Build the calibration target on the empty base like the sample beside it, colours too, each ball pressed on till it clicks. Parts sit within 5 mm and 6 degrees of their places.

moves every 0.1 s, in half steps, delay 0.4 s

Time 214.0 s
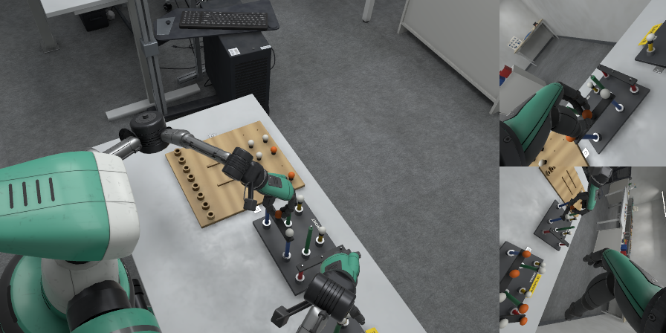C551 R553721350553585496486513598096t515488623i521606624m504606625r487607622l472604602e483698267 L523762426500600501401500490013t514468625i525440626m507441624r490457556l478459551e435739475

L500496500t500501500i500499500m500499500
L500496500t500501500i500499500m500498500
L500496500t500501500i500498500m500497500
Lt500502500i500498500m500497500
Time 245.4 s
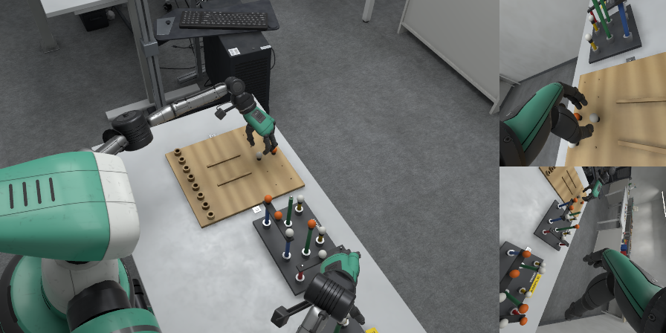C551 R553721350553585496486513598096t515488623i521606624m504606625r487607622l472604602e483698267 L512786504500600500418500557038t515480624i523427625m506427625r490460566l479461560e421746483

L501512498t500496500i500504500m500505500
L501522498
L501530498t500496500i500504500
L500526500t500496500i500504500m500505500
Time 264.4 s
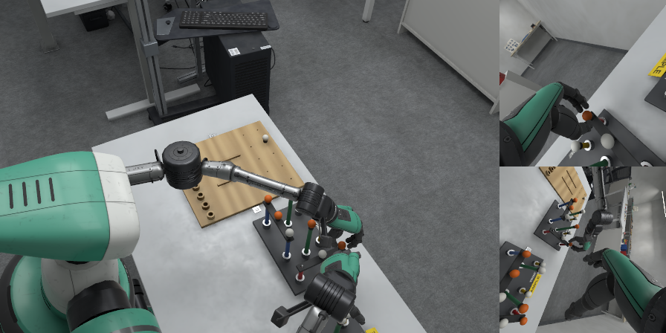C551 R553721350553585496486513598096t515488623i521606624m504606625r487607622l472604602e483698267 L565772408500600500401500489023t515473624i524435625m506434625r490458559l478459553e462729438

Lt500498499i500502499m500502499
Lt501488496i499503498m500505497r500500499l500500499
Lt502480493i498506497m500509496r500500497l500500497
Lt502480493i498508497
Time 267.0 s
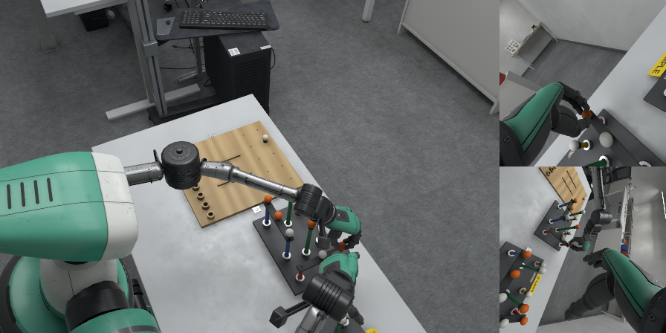C551 R553721350553585496486513598096t515488623i521606624m504606625r487607622l472604602e483698267 L565773407501600500401501489010t515466624i524440625m506440625r490458556l478458551e462730438

L500452503t500512500i500489500m500489500r500501504l501503503e500466497
L499422509t500510500l501502505e497446500
L490412525r500501506l500501503
L476444554500498500500l500500502
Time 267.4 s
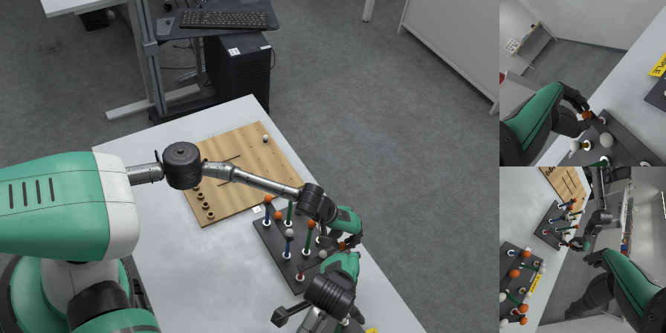C551 R553721350553585496486513598096t515488623i521606624m504606625r487607622l472604602e483698267 L565772407500600500401500489016t515468624i524438625m506437625r490458556l478458551e462730438

L466484586500496500500r500501505l500500502
L460514606499494502500r500500502
L457520609r500500502l501500502
L455522605499496502500l501500502
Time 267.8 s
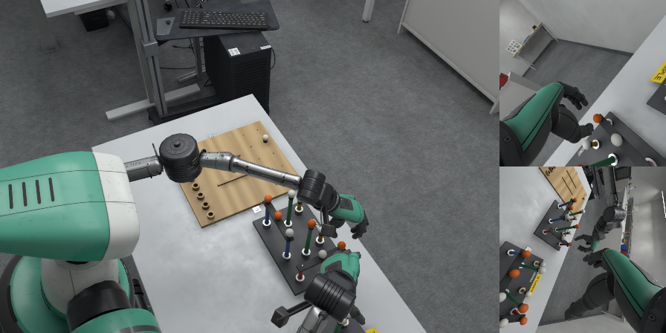C551 R553721349553585496486513598096t515488623i521606624m504606625r487607622l472604602e483698267 L564759409500600501401500489037t515479624i524427625m506427625r490459561l479461555e461722439

L456522604500496500500
L456522604500496500500
L458522605502496501500l500500501e447512558
L458522605500494503500e447508551
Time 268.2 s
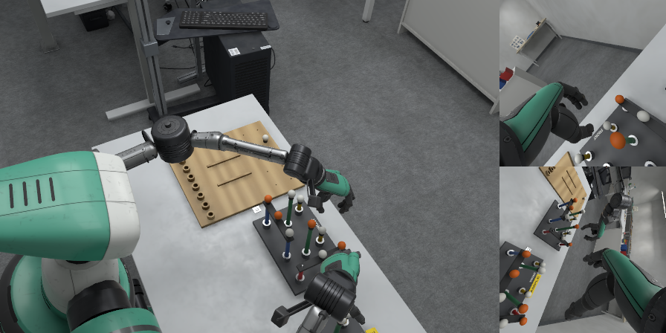C551 R553721350553585496486513598096t515488623i521606624m504606625r487607622l472604602e483698267 L558758426501600500401501486038t515480624i524427625m506426625r490460565l478461557e454723456

L458522605e446510545
L458522605499496502500e444514541
L457520607500496500500e448512536
L457520607500494500500e450512533
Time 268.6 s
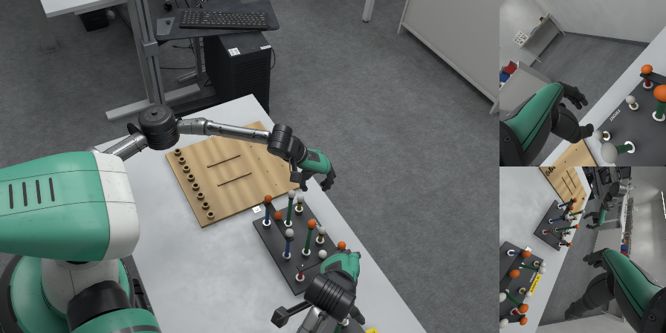C551 R553721350553585496486513598096t515488623i521606624m504606625r487607622l472604602e483698267 L548763450501600501401501483038t515480624i524427625m506426625r490460566l479461559e443727470

L458520605e453512528
L458522605500496500500e457512523
L458520605500496500500e459508520
L457520607500494500500
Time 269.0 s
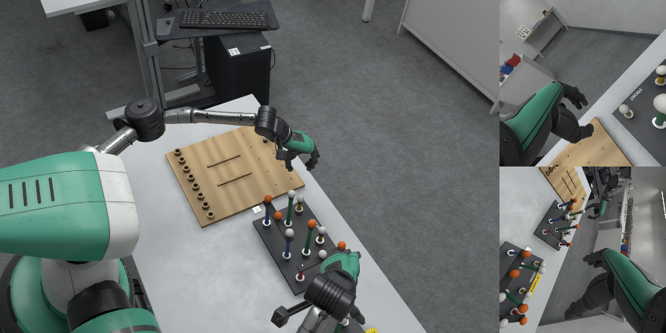C551 R553721350553585496486513598096t515488623i521606624m504606625r487607622l472604602e483698267 L541767468500600500402500481038t515480624i524427625m506426625r490460566l478461559e432729479

L458522605
L458520605500496500500
L458524602500494500500
L463536591
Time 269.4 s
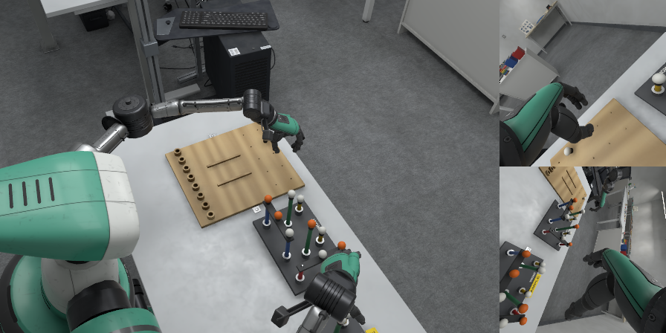C551 R554721350553585496486513598096t515488623i521606624m504606625r487607622l472604602e483697267 L532771490500600500403500478038t515480624i524427625m506426625r490460566l478461559e423732484

L469550576502496501500
L482556543
L494550515e500512497
L500532500
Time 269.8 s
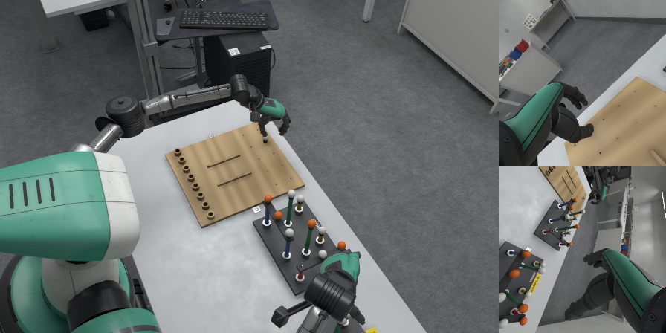C551 R553721350553585496486513598096t515488623i521606624m504606625r487607622l472604602e483698267 L522776513500600500403500474038t515480624i524427625m506426625r490460566l478461559e418734486

hold
hold
hold
L498512499t500498500i500503500m500503500
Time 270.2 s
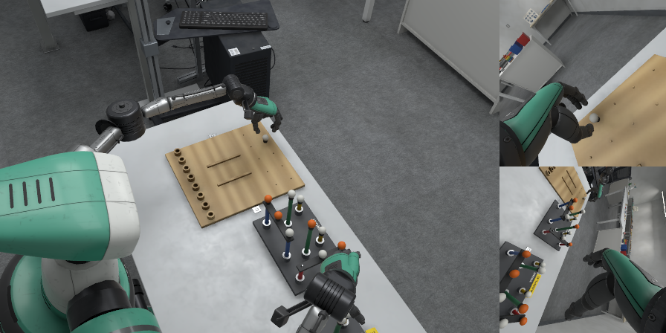C551 R553721350553585496486513598096t515488623i521606624m504606625r487607622l472604602e483698267 L518787524499600500404499473038t515480624i524427625m506426625r490460566l478461559e417738485

L498524499t500496500i500505500m500505500
L498532499t500496500m500505500
L498528499t500496500i500505500m500505500
L500516500501500498500t500496500i500505500m500505500
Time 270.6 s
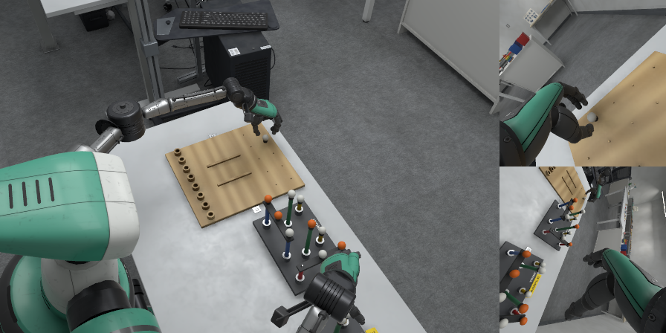C551 R553721350553585496486513598096t515488623i521606624m504606625r487607622l472604602e483698267 L518788524500600500404500473038t515480624i524427625m506426625r490460566l478461559e417738485

Li500505500m500505500
Lt500496500i500505500m500505500
Lt500496500i500505500m500505500
Lt500496500i500505500m500505500
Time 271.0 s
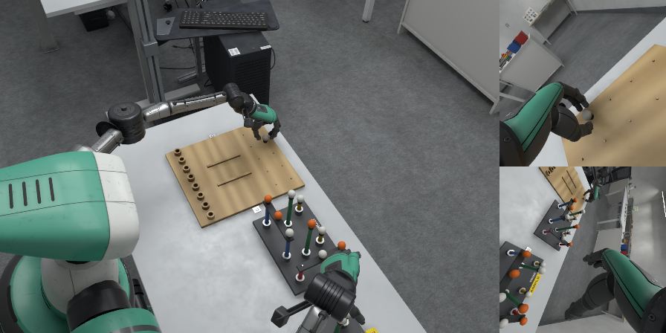C551 R553721350553585496486513598096t515488623i521606624m504606625r487607622l472604602e483698267 L518794523499600500404499473029t515476624i524432625m506432625r490460566l478461559e417740485

Lt500496500i499506500m500505500
Lt500499500i499501500m500501500
Lt500494498i499503498m500502498r500500499l500500499
Lt501490497i499504498m500504497r500500497l501500497
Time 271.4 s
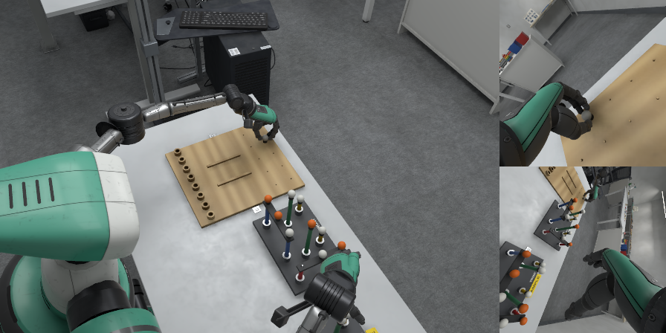C551 R553721350553585496486513598096t515488623i521606624m504606625r487607622l472604602e483698267 L518794524500600501404500473017t515471624i524439626m506439626r490460566l478461559e417740485

Lt501488497i499505498
L498494499i499506498m500505498r500500497l501499497
L498486499r500500497l501499497
L500468500
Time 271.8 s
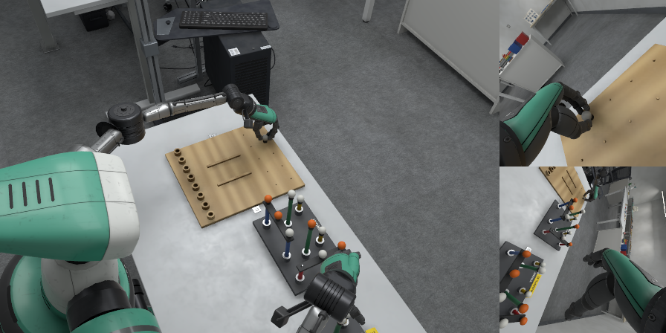C551 R553721350553585496486513598096t515488623i521606624m504606625r487607622l472604602e483698267 L518794524500600501404500473015t515470624i524441625m506440625r490460566l478461559e417740485

L500446500r500500497l500500498
L503416500
L501396498r500499497l500500498
L502388494e503454502
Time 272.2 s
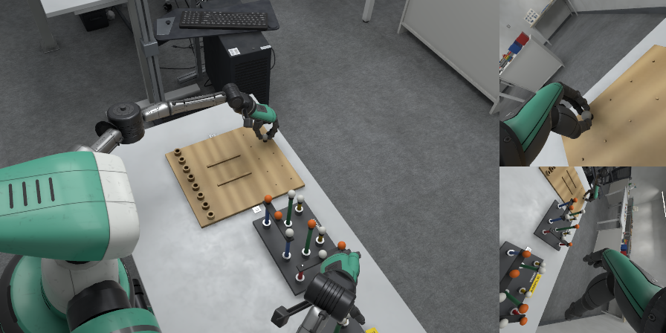C551 R553721350553585496486513598096t515488623i521606624m504606625r487607622l472604602e483698267 L518793523500600501404500473013t515469624i524441625m506441625r490460562l479460555e417740485

L501390484
L505402465499502502500r500499498l500499499
L508422447499506502500
L512444430500516500500
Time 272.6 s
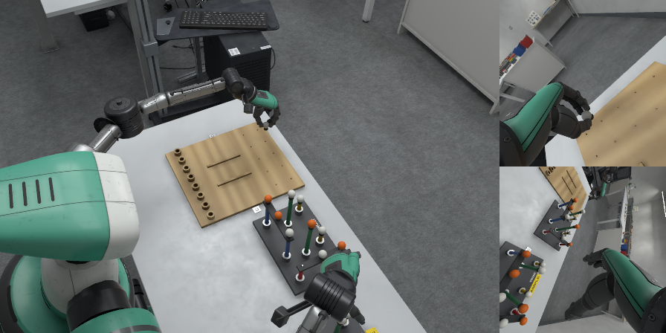C551 R553721350553585496486513598096t515488623i521606624m504606625r487607622l472604602e483698267 L518778523500600501404500472013t515469624i524441625m506441625r490460559l479460553e417735486

L513462416500526500500
L515474403500530500500r500499499l500499499e500492500
L517482392498530499500e506490499
L518484388497528500500e511496495
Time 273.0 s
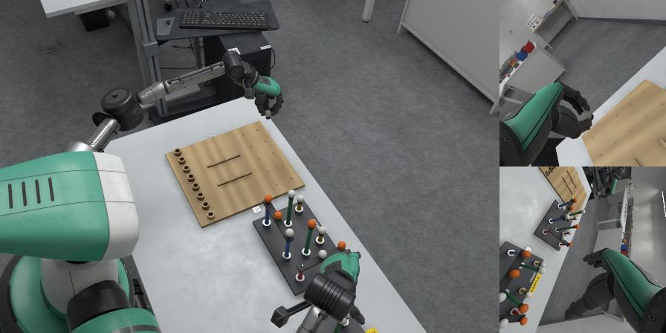C551 R553721350553585496486513598096t515488623i521606624m504606625r487607622l472604602e483697267 L519758515500600501403500475013t515469624i524441625m506441625r490459557l478459552e417727486

L516482387499526502500e517498493
L515484388500526500500e520498492
L517484389500526500500e524494490
L518484388498526499500
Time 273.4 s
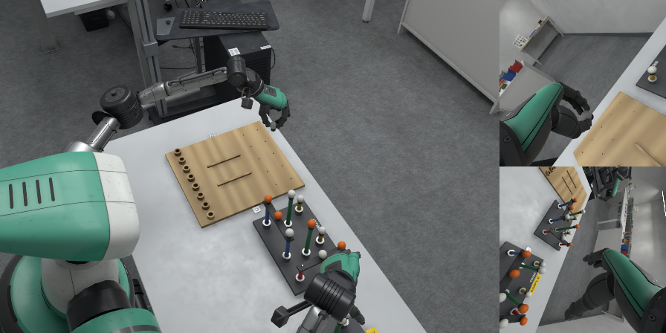C551 R553721350553585496486513598096t515488623i521606624m504606625r487607622l472604602e483698267 L522753496500600501400501495013t515469624i524441625m506441625r490458556l478458551e417726486

L518484388497526500500
L517484389499526502500
L515484388500526500500
L515484388500526500500e544488472
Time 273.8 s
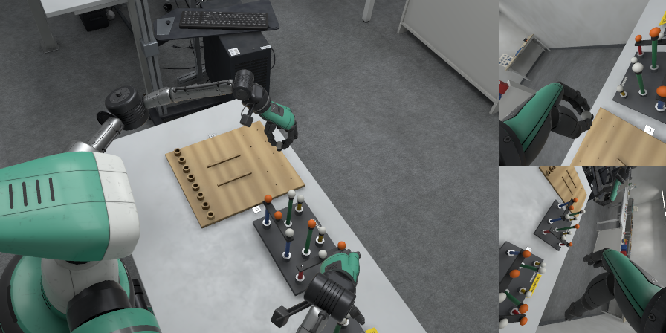C551 R553721350553585496486513598096t515488623i521606624m504606625r487607622l472604602e483698267 L525750476500600501401500511013t515469624i524441625m506441625r490458556l478458551e421725484

L517484389498526499500e543486469
L518482388498526499500
L517484389500526500500
L517484389500526500500
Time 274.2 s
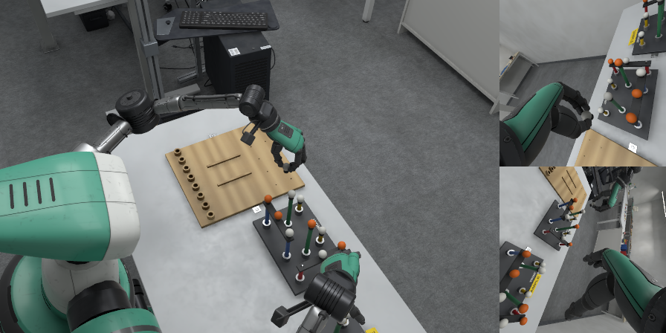C551 R553721350553585496486513598096t515488623i521606624m504606625r487607622l472604602e483698267 L529747453500600501404500529013t515469624i524441625m506441625r490458556l478458551e429724481

L517484389500526500500
L517484389498526499500e550486447
L514486393500526500500
L513500409500526500500
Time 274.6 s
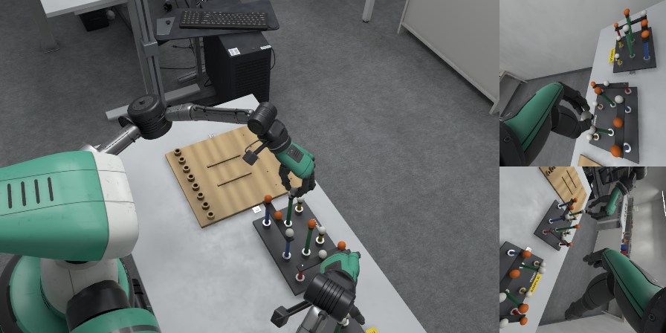C551 R553721350553585496486513598096t515488623i521606624m504606625r487607622l472604602e483697267 L533743428500600501412499548013t515469624i524441625m506441625r490458556l478458551e438722473

L511516425498522499500
L507552444498514499500
L504580459
L502602477e503542502
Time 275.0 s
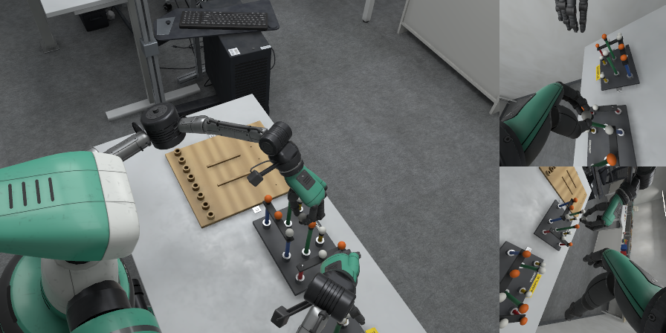C551 R553721350553585496486513598096t515488623i521606624m504606625r487607622l472604602e483697267 L536740406500600501423499564013t515469624i524441625m506441625r490458556l478458551e449720463

L501602491
L500584500
L499560502
L497532500
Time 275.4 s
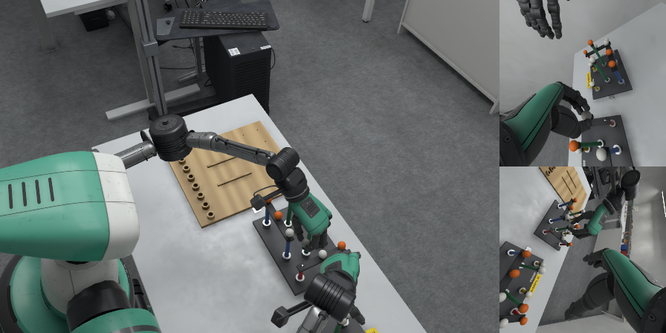C551 R553721350553585496486513598096t515488623i521606624m504606625r487607622l472604602e483697267 L538752395500600501429500570013t515469624i524441625m506441625r490458556l478458551e453724456

hold
hold
L500498500
hold
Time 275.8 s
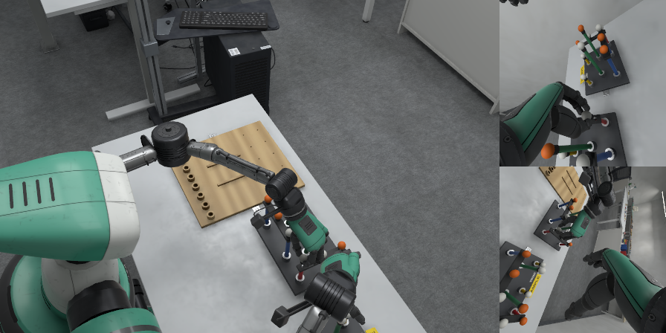C551 R554721350553585496486513598096t515488623i521606624m504606625r487607622l472604602e483698267 L538767395500600501428500570013t515469624i524441625m506441625r490458556l478458551e453732458

L500504500
L501512498m500504499r499499500
L501520498
L501520498
L500516500
hold
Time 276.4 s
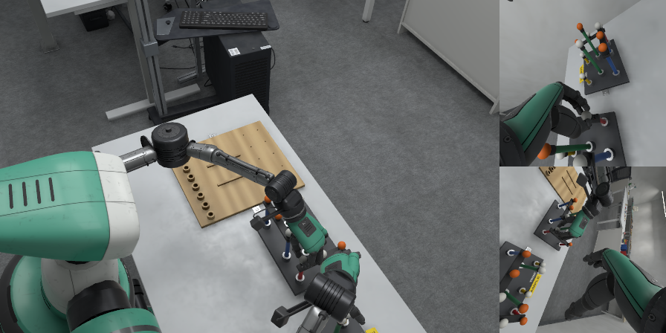C551 R553721350553585496486513598096t515488623i521606624m504606625r487607622l472604602e483698267 L538769395500600500428500570013t515469624i524441625m506441625r490458556l478458551e452733458

hold
hold
Lt501492498i499504499m500503499
L500498500t500497500i500501500m500501500
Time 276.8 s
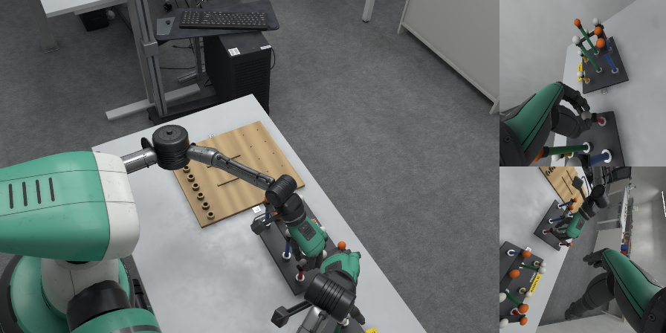C551 R553721350553585496486513598096t515488623i521606624m504606625r487607622l472604602e483698267 L538773395500600500428500570013t515469624i524441625m506440625r490457556l478458551e452735458

L500496500t500501500i500499500m500499500
L500494500t500501500i500499500m500499500
Lt500502500i500498500m500498500
L500496500t500502500i500497500m500497500
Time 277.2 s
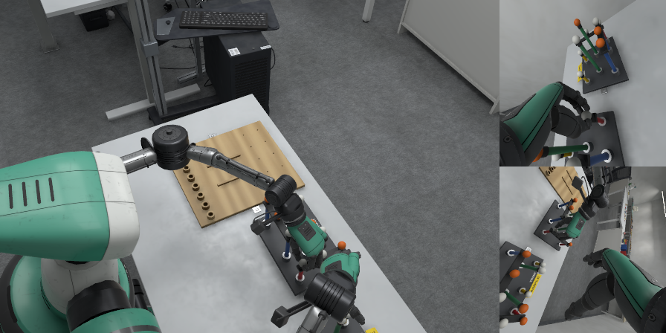C551 R553721350553585496486513598096t515488623i521606624m504606625r487607622l472604602e483698267 L538773395500600500428500570014t515469624i524441625m506440625r490457556l478458551e452735458

Lt500503500i500496500m500496500
Lt500501500i500496500m500496500r500500503l500501501
Lr500501504l501502505
Lt500493500i500505500m500506500r501503510l501503509
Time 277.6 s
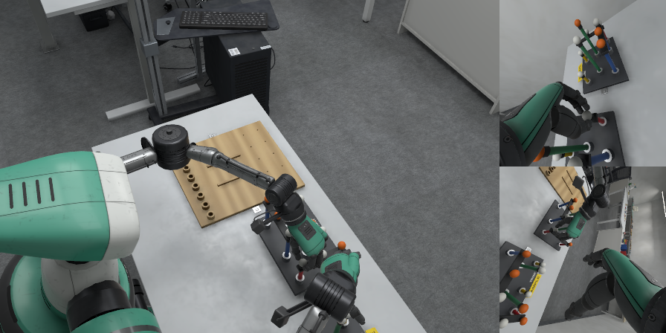C551 R553721350553585496486513598096t515488623i521606624m504606625r487607622l472604602e483698267 L538772395500600500428500570018t515471625i524439626m506438626r490457556l478458551e452735458

Lm500506500
Lt500494500i499506500m500506500r500501505
Lt500495500i499506500m500506500
Lt500498499i499502499m500502499
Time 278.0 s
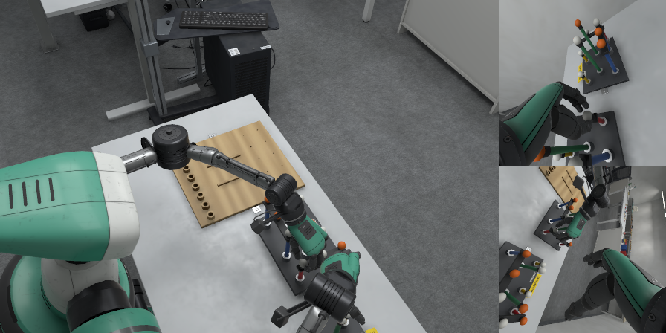C551 R553721350553585496486513598096t515488623i521606624m504606625r487607622l472604602e483698267 L538772395500600500428500570023t515472625i524435626m506434626r490458559l478460554e452735458

Lt501489496i499505498m500505497r500500499l500499499
Lt503479492i498508496m499508495r500500497l501500497
Lt503473489i498512495m499511494
Lt503475490m499512494r500500497l501499497
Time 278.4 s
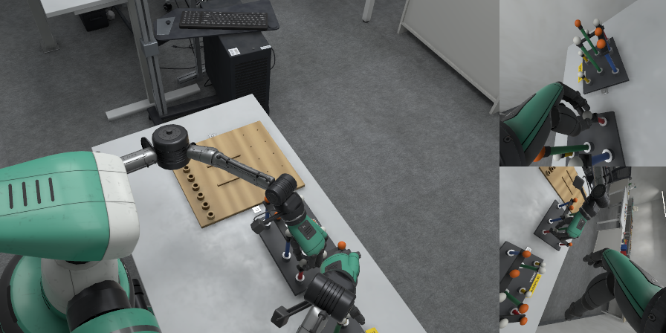C551 R553721350553585496486513598096t515488623i521606624m504606625r487607622l472604602e483698267 L538772395500600500428500570012t515468625i524441626m506441626r490460566l479461560e452735458

Li498513495r500500497l501500497
Lt503477491
Lr500500497l500500498
L500504500
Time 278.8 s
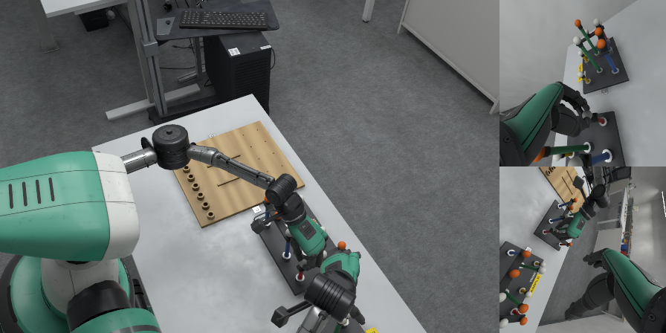C551 R553721350553585496486513598096t515488623i521606624m504606625r487607622l472604602e483698267 L538772395500600500428500570009t515465624i524441625m506441625r490460563l479461557e452735458

L497510500r500499497l500500498
L496516502
L496522502r500499498l500499498
L498528503
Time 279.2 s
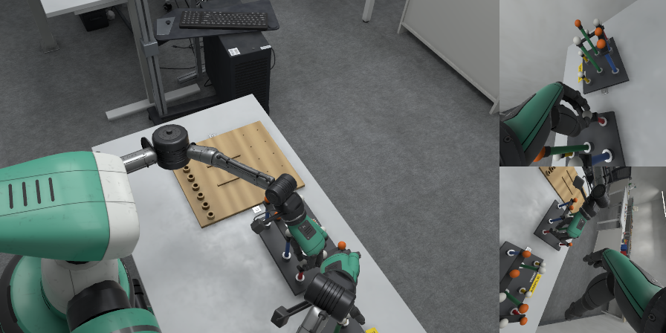C551 R553721350553585496486513598096t515488623i521606624m504606625r487607622l472604602e483698267 L538772395500600500428500570009t514464624i524441625m506441625r490460561l479461554e452735458

L497534505
L497538505r499499499l500499499
hold
hold
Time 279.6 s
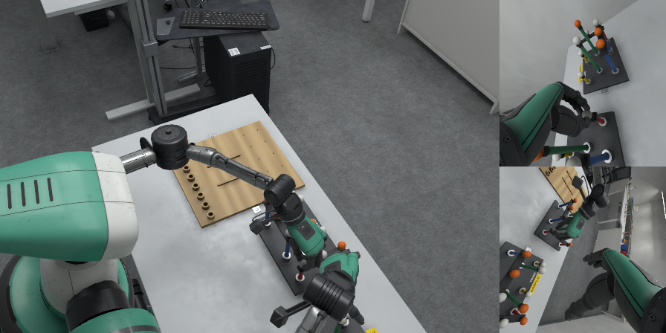C551 R553721350553585496486513598096t515488623i521606624m504606625r487607622l472604602e483697267 L538772395502600500428501570009t514465624i524441625m506441625r490459558l479460552e452735458

Lr500498499l500499500
L499534504t503480492i498510496m500510495r500499499
L500520503t501491498i499504499m500504499e501496498
L503504500t500501500i500499500m500500501r500501501l500501500
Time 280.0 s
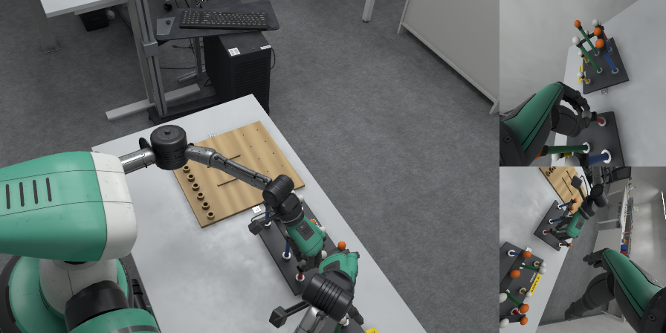C551 R553721349553585496486513598096t515488623i521606624m504606625r487607622l472604602e483698267 L538773395502600500428502570009t514465624i524441625m505441625r490458557l478459551e452736459

L503500500m500499500
L503500500t500502500i500498500m500498500
Lt500502500i500498500m500497500
L498500499t500504500i500495500m500495500
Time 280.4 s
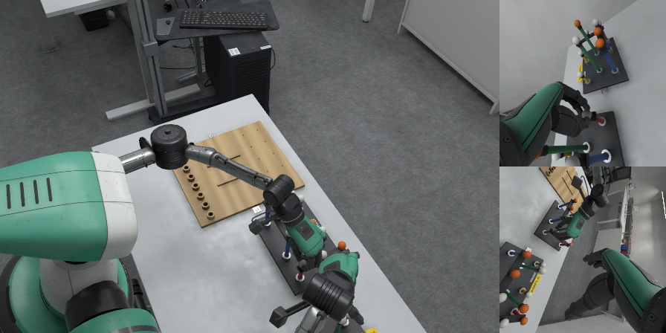C551 R553721350553585496486513598096t515488623i521606624m504606625r487607622l472604602e483698267 L538773395501600500428501570010t514465624i524440625m505441625r490457556l478458551e452735458

L498482499t501511500i500490500m500490500r500500502l501502502
L500458500t501515500i500485500m500486500r500502506l501502505
L498428506t501518500i499483500m501483500l501501504
L492412511t501518500i499482500m501482500r500501503
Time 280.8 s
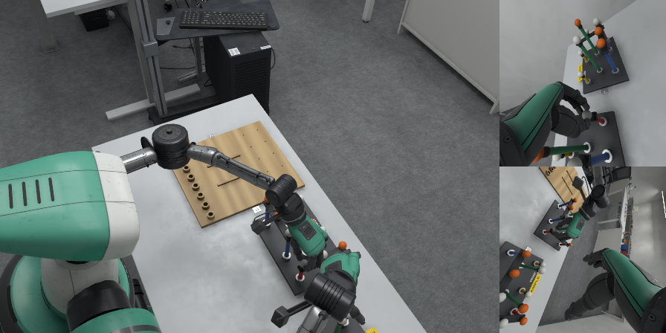C551 R553721350553585496486513598096t515488623i521606624m504606625r487607622l472604602e483698267 L538772395500600500428500570015t513468624i524438625m505438625r490458557l478459551e452734458

L476416534500498500500t501514500i500487500m501486500r500500502l501500502
L457438561500494500500m500492500r500500502e462474551
L446460584500492500500l500500502e443484570
L440470592500494500500i500499500r500500502l500500502e436492570
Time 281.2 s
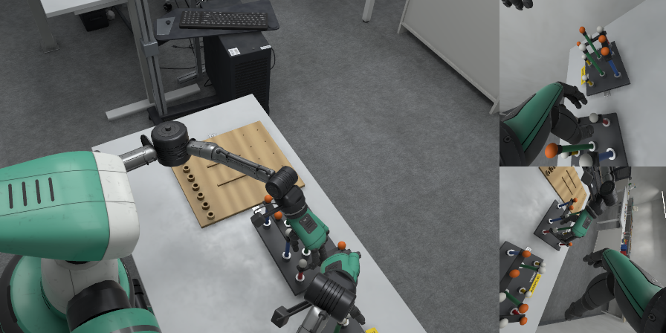C551 R554721350553585496486513598096t515488623i521606624m504606625r487607622l472604602e483697267 L538765395500600501428500570043t514482624i524424625m506424625r490460562l478461555e453731458

L440476592500494503500r500500502e432500565
L440474592500494503500l500500502e430498558
L438474591500492503500e429498553
L438474591499492502500e425498548
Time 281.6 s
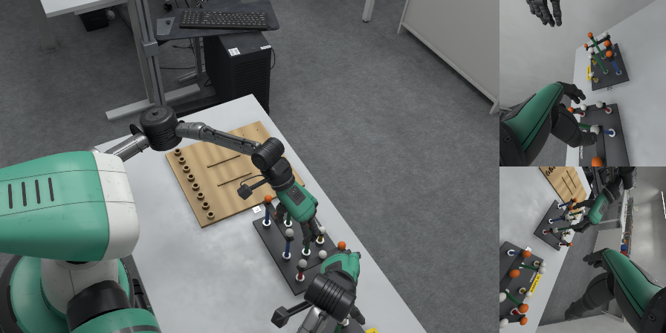C551 R553721350553585496486513598096t515488623i521606624m504606625r487607622l472604602e483697267 L530751408501600501426500567070t515496624i524411625m506411625r490460564l479461557e446726466

L438476591500494500500
L440474592500494500500l501500500
L440476592500494503500
L441476591500492503500
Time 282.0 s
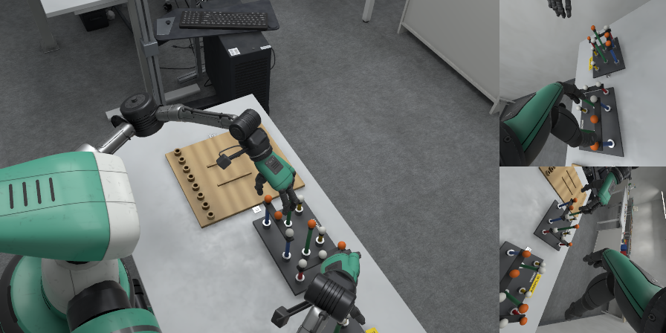C551 R554721350553585496486513598096t515488623i521606624m504606625r487607622l472604602e483698267 L519746424501600501423500564071t515496624i524411625m506411625r490460566l478461559e432725479

L441476588500492503500
L442476586500494500500e432492516
L459498562500496500500
L480522532
